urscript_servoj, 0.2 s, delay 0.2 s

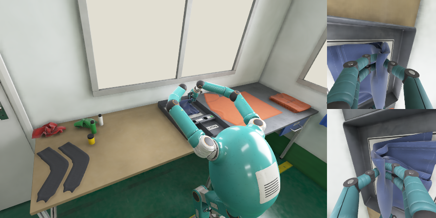R joints 129 51 -78 70 82 -79 -131, 721 -121 898, 42 1 -91, -91 0 -42, 4, tips 0 -10 143, 12 11 145, -12 11 145. L joints 138 43 -93 67 -89 73 54, 718 65 897, 43 0 -90, 90 0 43, 5, tips 0 9 143, 12 -12 145, -12 -12 145. Torso joints 300. Base. Camera -395 832 1727, 71 -43 -55, -47 -88 8
servoj([2.2480, 0.8867, -1.3578, 1.2297, 1.4284, -1.3851, -2.2829]) # right
rq_move(247) # right
set_thumb([0.000, -0.010, 0.143]) # right
set_index([0.012, 0.011, 0.145]) # right
set_middle([-0.012, 0.011, 0.145]) # right
servoj([2.4092, 0.7585, -1.6218, 1.1612, -1.5616, 1.2753, 0.9477]) # left
rq_move(246) # left
set_thumb([0.000, 0.009, 0.143]) # left
set_index([0.012, -0.012, 0.145]) # left
set_middle([-0.012, -0.012, 0.145]) # left
set_torso([0.300])
set_base([0.000, 0.000, 0.0000])

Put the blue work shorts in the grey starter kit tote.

servoj([2.2156, 0.8414, -1.3657, 1.1484, 1.3822, -1.3206, -2.3102]) # right
rq_move(255) # right
set_thumb([0.000, 0.008, 0.134]) # right
set_index([0.012, -0.004, 0.139]) # right
set_middle([-0.012, -0.004, 0.139]) # right
servoj([2.3666, 0.7166, -1.6304, 1.0794, -1.5969, 1.2153, 0.9156]) # left
rq_move(255) # left
set_thumb([0.000, -0.008, 0.134]) # left
set_index([0.012, 0.002, 0.139]) # left
set_middle([-0.012, 0.003, 0.138]) # left
